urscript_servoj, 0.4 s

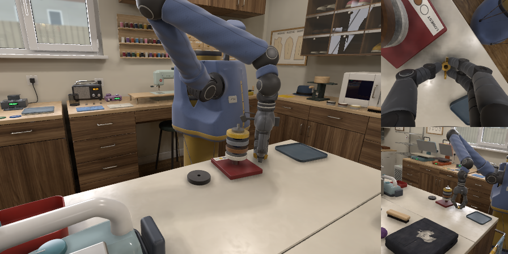R joints -20 131 17 129 -58 25 30, 556 -425 901, -2 2 -100, -49 87 3, 11, tips 0 -17 174, 15 17 176, -15 17 176. Torso joints 495. Base. Camera 920 -1145 1242, -69 67 -29, 69 72 1
servoj([-0.3453, 2.2804, 0.2952, 2.2448, -1.0178, 0.4425, 0.5198])
rq_move(236)
set_thumb([0.000, -0.017, 0.174])
set_index([0.015, 0.017, 0.176])
set_middle([-0.015, 0.017, 0.176])
set_torso([0.495])
set_base([0.000, 0.000, 0.0000])

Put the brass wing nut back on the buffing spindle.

servoj([-0.2737, 2.2940, 0.2957, 2.2277, -1.0552, 0.5194, 0.4952])
rq_move(255)
set_thumb([0.000, -0.012, 0.174])
set_index([0.015, 0.013, 0.176])
set_middle([-0.015, 0.013, 0.176])
set_base([0.000, 0.000, 0.0001])
